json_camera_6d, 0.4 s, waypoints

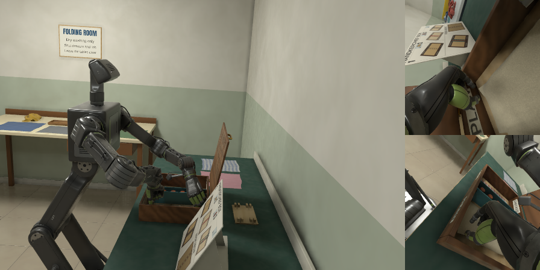R -241 331 1665, -5 97 23, 1 -23 97, 10, tips 15 29 125, 15 65 126, 6 43 74, -10 40 66, -21 39 59. L -17 344 1671, 40 89 21, 1 -23 97, 10, tips 15 -29 124, 15 -65 126, 7 -43 73, -10 -40 65, -21 -39 59. Base. Camera 777, 6 -97 -23
{"right": {"position": [-0.241, 0.331, 1.665], "rotation": [-0.998, -0.055, -0.003, 0.010, -0.233, 0.972], "gripper": 0.010, "thumb": [0.015, 0.029, 0.125], "index": [0.015, 0.065, 0.126], "middle": [0.006, 0.043, 0.074], "ring": [-0.010, 0.040, 0.066], "little": [-0.021, 0.039, 0.059]}, "left": {"position": [-0.017, 0.344, 1.671], "rotation": [-0.914, 0.392, 0.100, 0.008, -0.231, 0.973], "gripper": 0.010, "thumb": [0.015, -0.029, 0.124], "index": [0.015, -0.065, 0.126], "middle": [0.007, -0.043, 0.073], "ring": [-0.010, -0.040, 0.065], "little": [-0.021, -0.039, 0.059]}, "base": [0.000, 0.000, 0.000]}

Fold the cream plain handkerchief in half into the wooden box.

{"right": {"position": [-0.239, 0.295, 1.683], "rotation": [-0.998, -0.056, -0.004, 0.009, -0.232, 0.973], "gripper": 0.010, "thumb": [0.015, 0.028, 0.124], "index": [0.015, 0.065, 0.126], "middle": [0.006, 0.043, 0.074], "ring": [-0.010, 0.040, 0.066], "little": [-0.021, 0.040, 0.059]}, "left": {"position": [-0.015, 0.308, 1.688], "rotation": [-0.915, 0.391, 0.100, 0.008, -0.231, 0.973], "gripper": 0.010, "thumb": [0.016, -0.029, 0.124], "index": [0.015, -0.065, 0.125], "middle": [0.007, -0.043, 0.074], "ring": [-0.010, -0.040, 0.066], "little": [-0.021, -0.039, 0.059]}, "base": [0.000, 0.000, 0.000]}
